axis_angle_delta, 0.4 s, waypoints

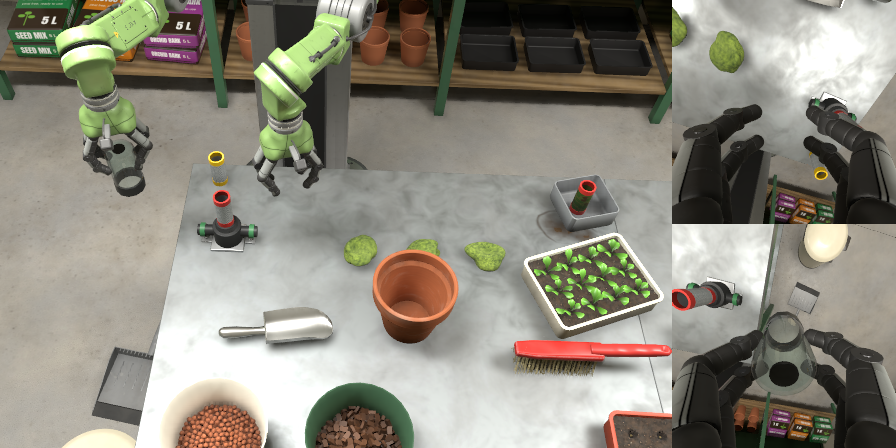R 597 -278 1120, 0 0 -100, 27 -96 0, 39, tips 19 -27 145, 18 28 146, -18 26 146, -18 -25 145. L 597 31 1086, 1 0 -100, 37 -93 1, 44, tips 19 30 147, 18 -31 147, -18 -30 147, -18 30 147. Base. Camera 1457 144 2110, -60 -1 -80, -5 100 2

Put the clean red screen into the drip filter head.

right position: -0.1 9.8 0.0; rotation: -0.02 0.01 1.00 10.9; gripper: 2.4; thumb: -0.1 3.5 -1.8; index: 0.4 -4.9 -3.0; middle: 0.4 -4.5 -2.4; ring: 0.4 4.3 -2.2
left position: -0.2 9.5 0.0; rotation: 0.82 0.57 0.09 0.5; gripper: 4.4; index: 0.0 0.0 0.0; middle: 0.0 0.0 0.0; ring: 0.0 0.0 0.0
base: 0.0 0.0 0.0
